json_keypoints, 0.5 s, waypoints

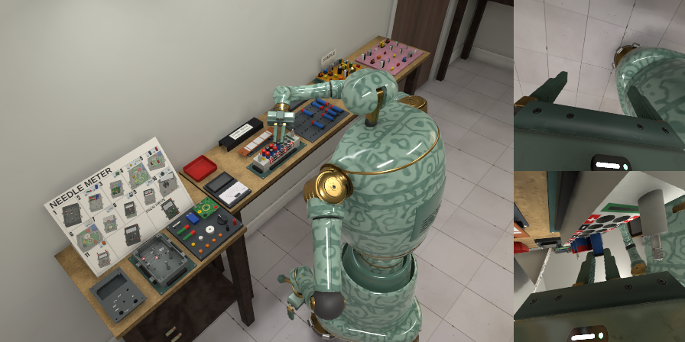R 517 12 889, -52 74 -42, -81 -58 -1, 17. L 109 341 497, 0 0 -100, 1 -100 0, 110. Base. Camera -347 895 1983, 53 -46 -71, -71 -70 -7
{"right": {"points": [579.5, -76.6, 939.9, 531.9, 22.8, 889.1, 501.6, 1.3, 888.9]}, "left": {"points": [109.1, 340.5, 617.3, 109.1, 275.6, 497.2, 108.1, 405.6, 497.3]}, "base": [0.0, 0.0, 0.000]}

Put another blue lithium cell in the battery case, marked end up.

{"right": {"points": [579.1, -77.5, 940.0, 537.6, 26.3, 889.2, 495.2, -3.8, 888.8]}, "left": {"points": [109.0, 340.5, 617.3, 109.0, 275.6, 497.2, 108.0, 405.6, 497.3]}}
